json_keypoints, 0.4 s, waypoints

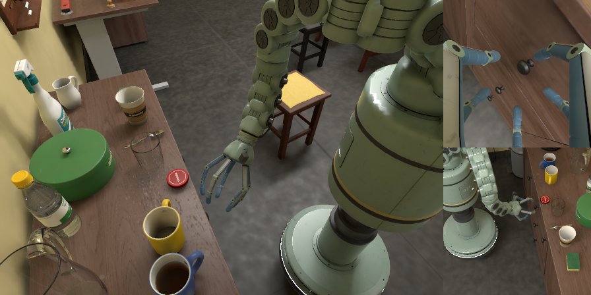R 442 200 121, 18 73 -67, 82 -48 -30, 92, tips 0 -52 192, 50 -16 192, 31 42 192, -31 42 192, -50 -16 192. Camera 238 599 851, 28 -61 -74, -92 -38 -4
{"arm": {"points": [420.6, 112.8, 200.6, 395.6, 226.6, 137.7, 487.9, 173.0, 103.7], "thumb": [0.0, -51.8, 191.5], "index": [49.7, -16.2, 191.8], "middle": [30.7, 42.3, 191.8], "ring": [-30.8, 42.4, 191.8], "little": [-49.7, -16.2, 191.8]}}

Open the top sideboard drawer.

{"arm": {"points": [436.4, 147.5, 178.6, 427.1, 252.3, 109.9, 488.3, 216.7, 87.5], "thumb": [0.0, -31.8, 191.6], "index": [30.8, -9.9, 191.8], "middle": [19.2, 26.0, 191.8], "ring": [-19.2, 26.1, 191.8], "little": [-30.8, -9.9, 191.8]}}
